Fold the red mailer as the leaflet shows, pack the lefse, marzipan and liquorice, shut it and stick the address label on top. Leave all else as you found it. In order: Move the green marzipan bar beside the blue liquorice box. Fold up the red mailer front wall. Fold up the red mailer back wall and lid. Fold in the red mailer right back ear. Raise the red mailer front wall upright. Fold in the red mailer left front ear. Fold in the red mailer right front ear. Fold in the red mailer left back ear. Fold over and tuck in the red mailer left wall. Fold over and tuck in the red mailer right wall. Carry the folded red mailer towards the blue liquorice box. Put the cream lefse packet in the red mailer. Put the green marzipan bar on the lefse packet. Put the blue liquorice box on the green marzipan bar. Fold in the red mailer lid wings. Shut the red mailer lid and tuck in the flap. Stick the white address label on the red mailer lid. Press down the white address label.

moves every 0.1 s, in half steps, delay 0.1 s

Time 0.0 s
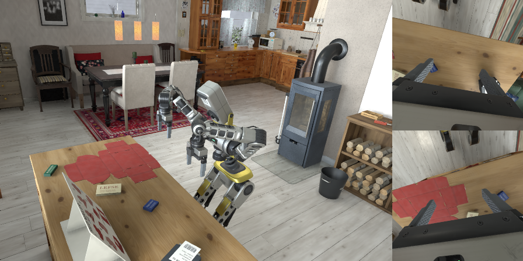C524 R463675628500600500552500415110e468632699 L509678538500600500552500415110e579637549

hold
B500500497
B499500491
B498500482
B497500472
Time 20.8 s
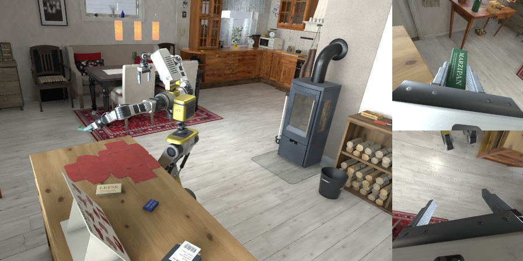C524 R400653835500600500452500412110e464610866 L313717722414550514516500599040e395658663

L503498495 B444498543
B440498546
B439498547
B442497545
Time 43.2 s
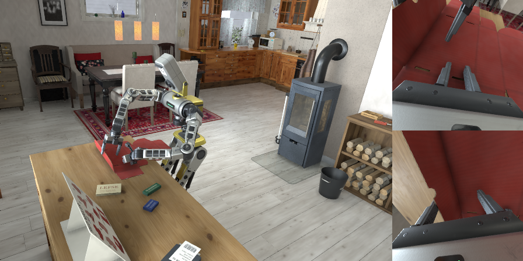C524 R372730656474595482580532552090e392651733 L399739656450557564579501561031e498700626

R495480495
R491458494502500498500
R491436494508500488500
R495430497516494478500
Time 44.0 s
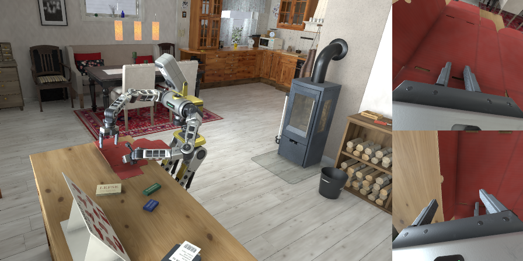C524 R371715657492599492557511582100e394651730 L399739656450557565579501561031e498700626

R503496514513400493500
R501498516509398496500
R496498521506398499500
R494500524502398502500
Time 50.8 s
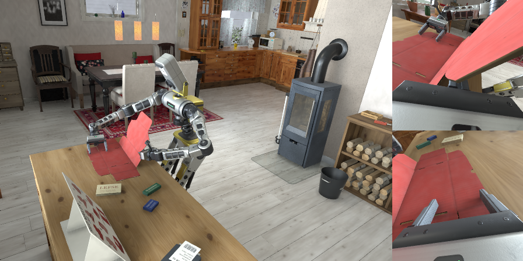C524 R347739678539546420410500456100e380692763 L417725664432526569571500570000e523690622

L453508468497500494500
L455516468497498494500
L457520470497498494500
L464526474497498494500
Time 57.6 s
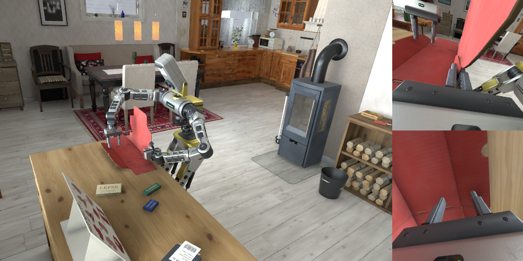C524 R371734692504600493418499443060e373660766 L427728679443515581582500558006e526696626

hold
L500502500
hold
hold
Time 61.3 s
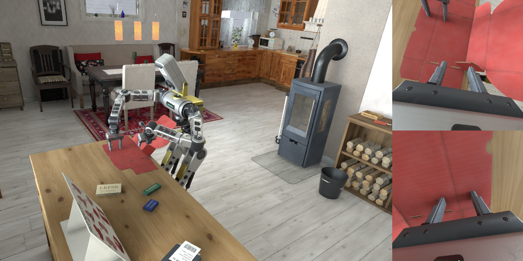C524 R371741694500600500417500444060e374662763 L424713666470583547584500555050e512682618

L458512545455498470500
L467532541453498470500
L478562533456498472500
L487586527460500475500
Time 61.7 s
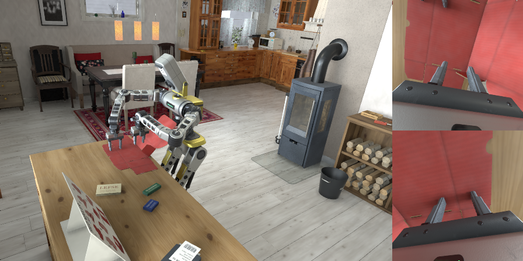C524 R371741694500600500417500444060e374662763 L416717676490598515583500556047e480679622

L493606516477500484500
L497608507491500494497
L500580502498500498500
R501510504 L500544500
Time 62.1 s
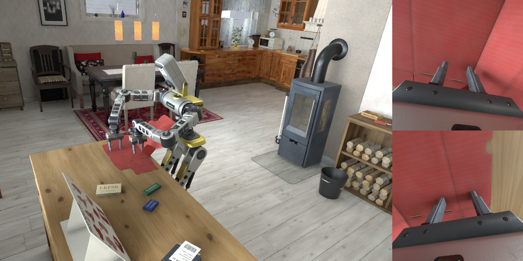C524 R371741694500600500417500444060e374662763 L415739678500600500583500556044e468685630

R501484504 L498522500
R496456499502500500460 L500522500
R467454478500500500500
R439476459
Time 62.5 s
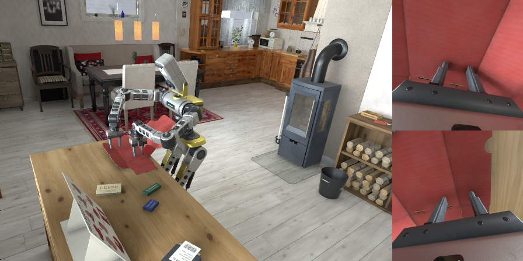C524 R371735694500600500417500444036e374660763 L415741679500600500583500556044e468687631

R427492449
R425494448
R430500453500500500480
R453518468
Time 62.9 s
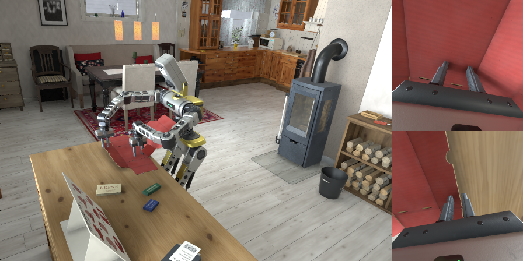C524 R355732684500600500417501444006e378663752 L415741679500600500583500556044e468687631

R477532484
R489526494
hold
hold
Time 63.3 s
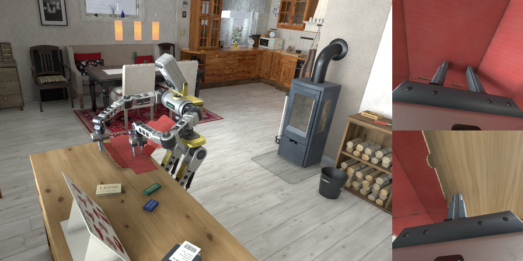C524 R351737681500600500417500444000e382668744 L415741679500600500583500556044e468687631

hold
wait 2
R496502499
hold
hold
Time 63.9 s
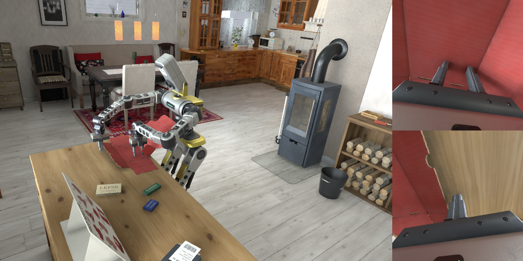C524 R350737681500600500417500444000e382668744 L415741679500600500583500556044e468687631

R500504500
R505512507500502500500
R509518515500504500500
R513508516500504500500
R517494513
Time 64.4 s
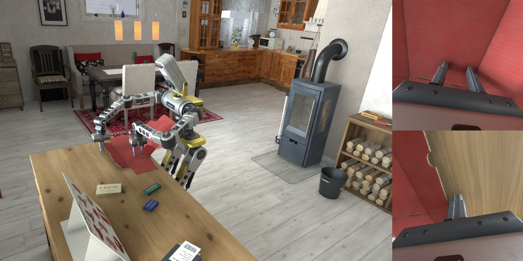C524 R352739683500600500416500445000e381668746 L415741679500600500583500556044e468687631

R516486511
R512482510
R514476511
R519470513e493468516
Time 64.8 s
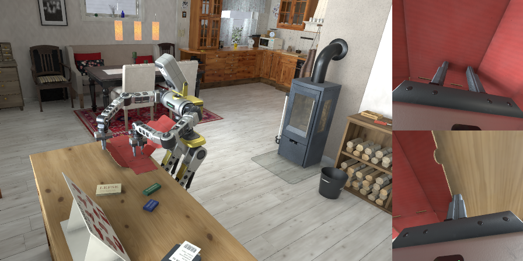C524 R355736685499600499416499446000e378665751 L415741679500600500583500556044e468687631

R523468514503500495500e494468513
R528470517506500491500e497476515
R535474522508498488500e496482519
R542478526508500488500e492490522
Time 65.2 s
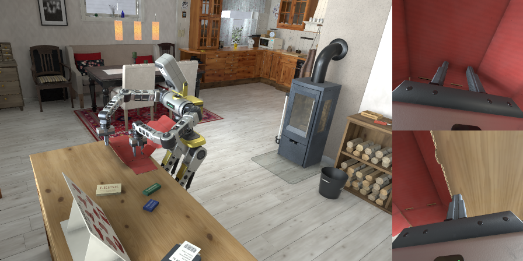C524 R360728688502600501416503446000e377658755 L415741679500600500583500555044e468687631

R547490530508500488500e492492522
R547502532508500488500
R547514530509500486500
R545524530511500484500
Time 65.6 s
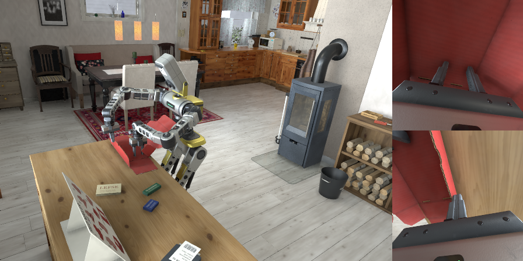C524 R369725694510599507416512447000e375656760 L415741679500600500583500555044e468687631

R542534526509500484500
R533536522508500486500
R521532514
R512524508504500497500
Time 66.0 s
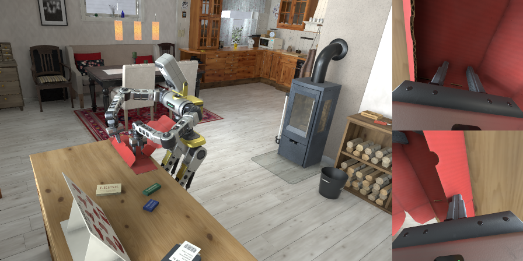C524 R378730700520597513418524448000e374659762 L415741679500600500583500555044e468687631

R505518505
R500512502
R486494492498500502500
R468474480494500509500
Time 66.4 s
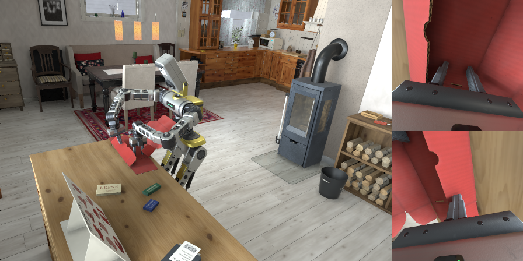C524 R380731701521597514418525448000e374660763 L415741679500600500583500555044e468687631

R444468466489500518500
R433474458486500521500
R432490456484500523500
R438502463483500520500
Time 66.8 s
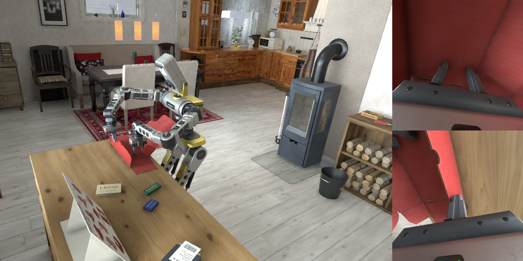C524 R370726695511599507416513447000e375657761 L415741679500600500583500555044e468687631

R447500492472502503500
R454492523460506483500
R459488541454506472500
R461488540452504473500
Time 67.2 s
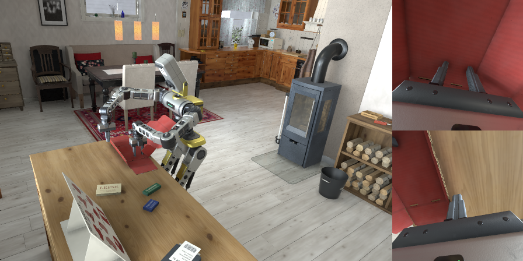C524 R359724693508599486415500447000e373659769 L415741679500600500583500555044e468687631

R464490536452504473500
R466494533452506473500
R467500531454506472500e508542564
R473504530454504472500
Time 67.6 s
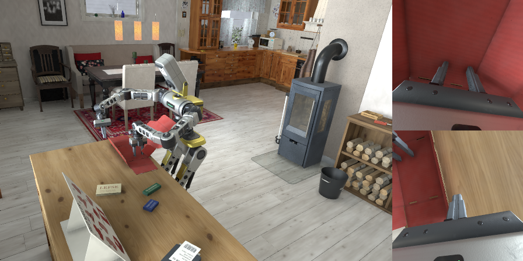C524 R351722701526584452413499451000e372668790 L415741679500600500583500555044e468687631

R476508525452504475500
R480512522452504475500
R483514520452504475500
R485516517450506475500
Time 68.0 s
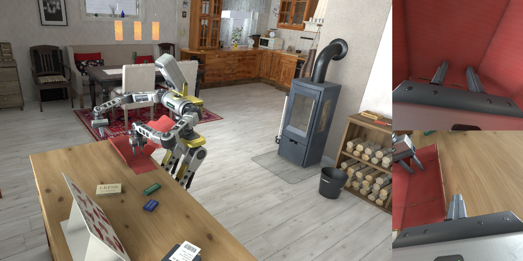C524 R346723707538556426411500454000e374679799 L415741679500600500583500555044e468687631

R485518515450506475500
R485518515455504478500
R491512508471502487500
hold
